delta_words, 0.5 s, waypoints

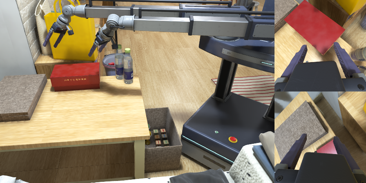R -521 529 1282, -59 81 -8, 47 42 77, 68. L -234 527 1170, -49 80 35, 60 2 80, 68. Camera 770, 0 56 83, 100 0 0

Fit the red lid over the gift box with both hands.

done
